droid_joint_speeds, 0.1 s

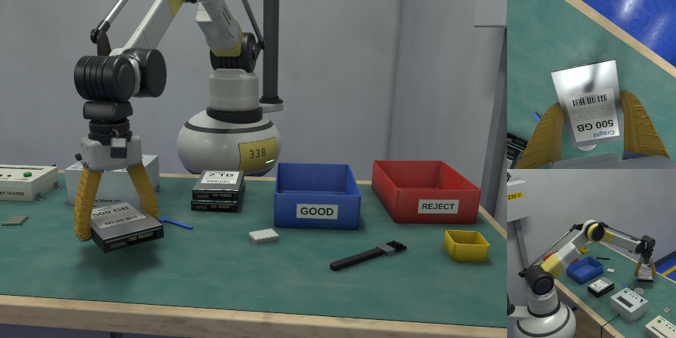R joints 53 62 122 0 90 -50, 467 -575 911, 0 0 -100, -5 -100 0, 98. Torso joints 178. Camera 1197 -859 1249, -75 60 -29, 63 78 0

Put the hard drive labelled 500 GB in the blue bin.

[-0.22, -0.50, 0.24, 0.00, -0.01, 0.60, 0.24, 0.000]
